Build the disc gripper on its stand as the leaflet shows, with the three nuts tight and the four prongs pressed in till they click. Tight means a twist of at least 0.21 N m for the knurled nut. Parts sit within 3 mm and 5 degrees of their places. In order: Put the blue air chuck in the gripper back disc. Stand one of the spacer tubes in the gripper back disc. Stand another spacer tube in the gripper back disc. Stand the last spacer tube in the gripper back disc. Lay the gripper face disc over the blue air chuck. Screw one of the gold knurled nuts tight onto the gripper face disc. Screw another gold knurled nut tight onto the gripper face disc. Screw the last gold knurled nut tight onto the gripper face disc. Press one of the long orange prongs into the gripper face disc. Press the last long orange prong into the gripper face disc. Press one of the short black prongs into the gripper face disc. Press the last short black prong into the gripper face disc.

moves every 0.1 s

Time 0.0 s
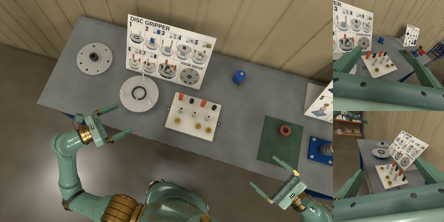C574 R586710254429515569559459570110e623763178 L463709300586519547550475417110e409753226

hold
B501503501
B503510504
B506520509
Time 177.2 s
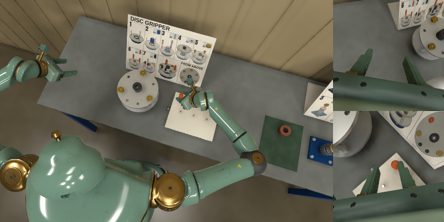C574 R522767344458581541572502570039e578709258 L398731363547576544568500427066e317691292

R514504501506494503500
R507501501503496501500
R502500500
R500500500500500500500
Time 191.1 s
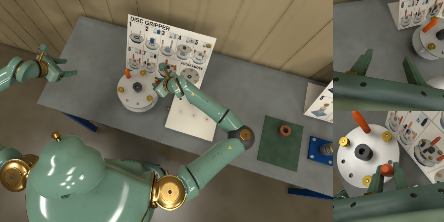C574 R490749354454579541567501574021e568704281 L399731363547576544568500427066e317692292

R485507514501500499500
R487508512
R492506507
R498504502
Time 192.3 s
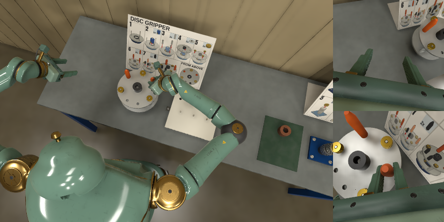C574 R485755359454578542567500574021e563708286 L398731363547576544568500427066e317691292

hold
R499506500
R500503500
R501499499
R501497499
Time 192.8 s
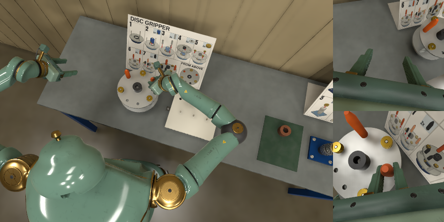C574 R485755359454579542567500574021e563708286 L398731364547576544568500427066e317692292

R501496499
hold
hold
R501496499500500500517
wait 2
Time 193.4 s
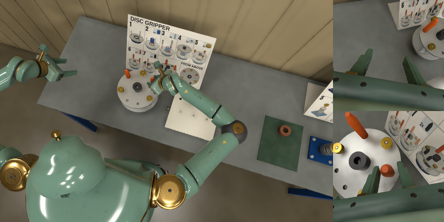C574 R485754359454578542567500574038e563707286 L398731363547576544568500427066e317691292

hold
R500497499
R500488499
R502475499
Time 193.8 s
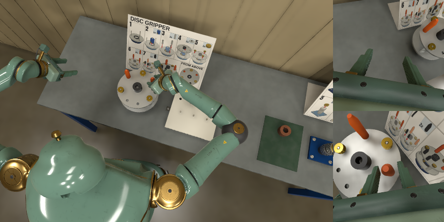C574 R486752359454578542567500574038e563706286 L398731364547576544568500427066e317692292

R505463498
R515465495499500499500e508479491
R529478490
R537497487
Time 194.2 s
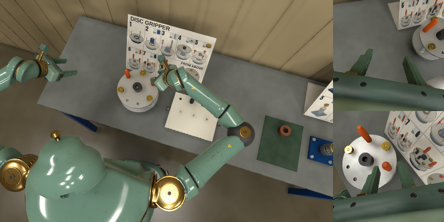C574 R492738356455579541567500574038e567699281 L398731364547576544568500427066e317691292

R539515487
R538525488
R537529488
R536530487
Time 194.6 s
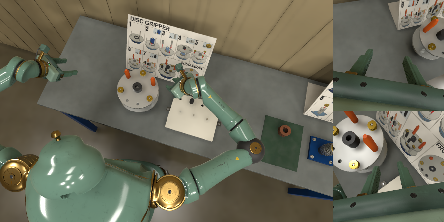C574 R509748351455579541567500574038e575703268 L398731363547576544568500427066e317691292

R536530487
R536529487
R536529487
R536529488
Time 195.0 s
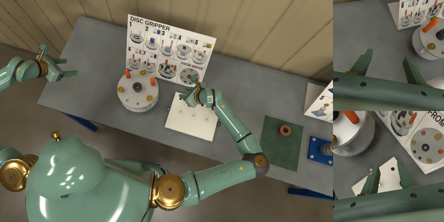C574 R526761345455579541567499574038e579706256 L398731363547576544568500427066e317691292

R535529488
R530525489
R522518492
R513510496
